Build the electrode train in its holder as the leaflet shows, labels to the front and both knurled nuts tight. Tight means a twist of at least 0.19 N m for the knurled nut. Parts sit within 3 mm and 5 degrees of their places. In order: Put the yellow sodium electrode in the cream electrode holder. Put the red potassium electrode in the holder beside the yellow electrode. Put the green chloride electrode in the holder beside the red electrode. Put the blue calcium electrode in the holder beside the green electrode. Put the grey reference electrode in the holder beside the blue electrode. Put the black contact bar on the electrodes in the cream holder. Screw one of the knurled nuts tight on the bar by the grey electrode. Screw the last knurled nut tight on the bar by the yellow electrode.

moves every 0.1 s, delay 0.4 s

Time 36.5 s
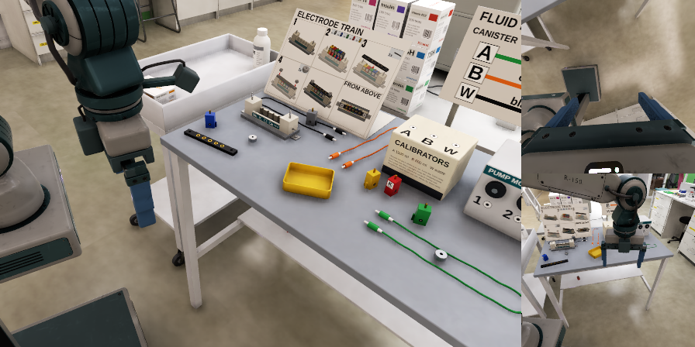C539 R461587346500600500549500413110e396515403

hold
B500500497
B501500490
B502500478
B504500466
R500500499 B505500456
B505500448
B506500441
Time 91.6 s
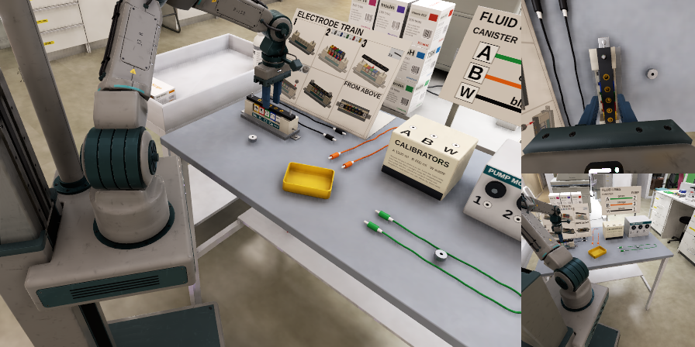C539 R515637507500600499434499425047e443549468

R534500445500481500500e529487481
R535499444500481500500e530489481
R535499445499481500500
R534500445499481500500
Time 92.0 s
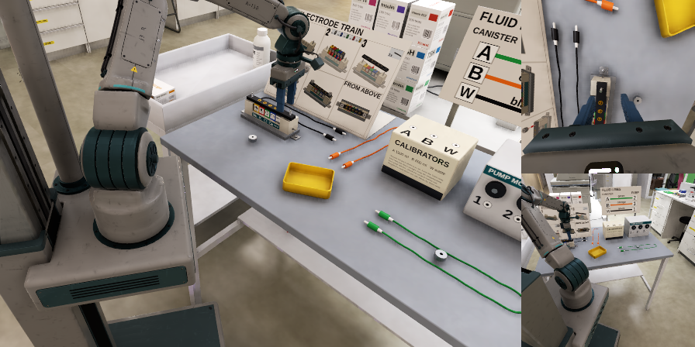C539 R529634486500600500454500411047e452542460

R534500445500481500500
R534500444500482500500e532498479
R535500445500482500500e532501480
R535500446499481500500e534503479
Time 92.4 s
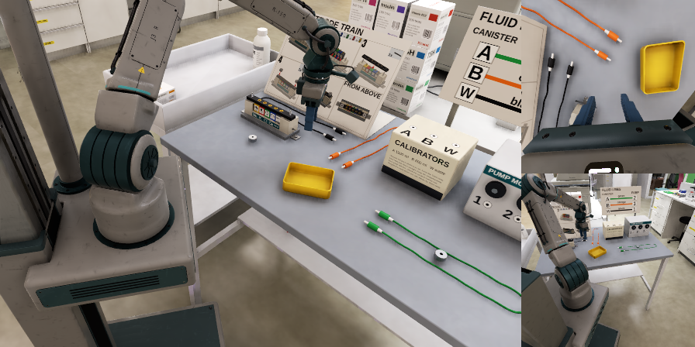C539 R543634466500600500477500403047e465537452

R535499445499481500500e534504477
R534500445500481500500e534506475
R534500445500481500500e534508474
R535500445500481500500e534510472
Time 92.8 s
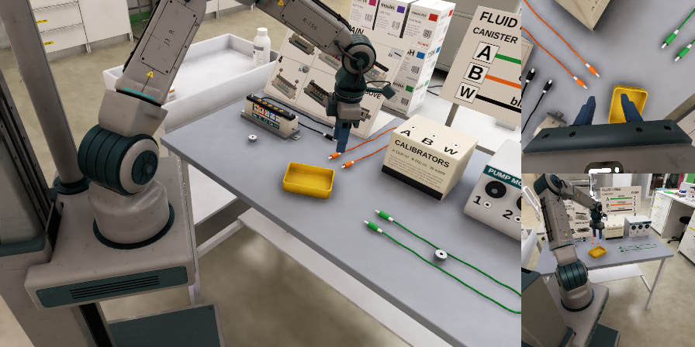C539 R559634443499600500505500400047e480537443

R535500445500482500500e534512471
R535500445500482499500e533514469
R534500445500481499500e532517467
R535501445500481500500e532520464
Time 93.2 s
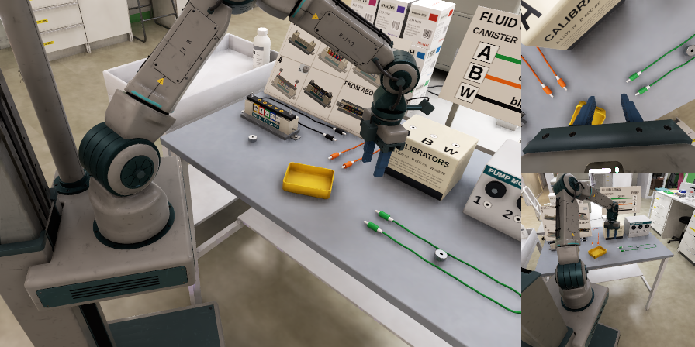C539 R575634419499600499533500406047e495541432

R535502446500481500500e532523462
R531510452500484500500e529526465
R523522462500488499500e524527472
R515528476500492499500
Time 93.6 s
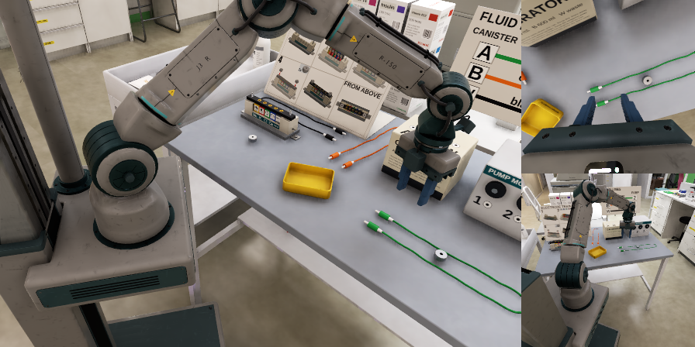C539 R592634393499600499561500420047e510548418

R507526490500496499500
R502517497
hold
R500501500500500500500
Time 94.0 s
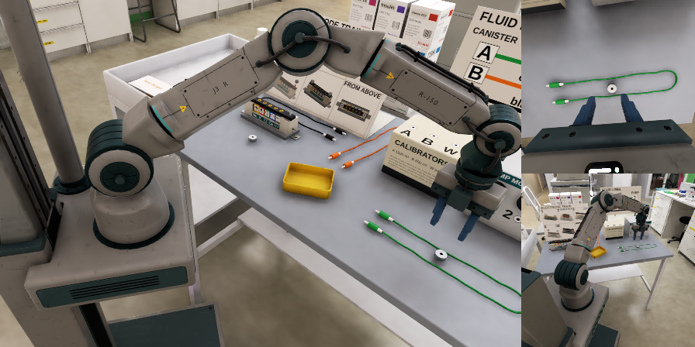C539 R602643379499600499573500431047e521559406

hold
hold
R499506501
R498512502
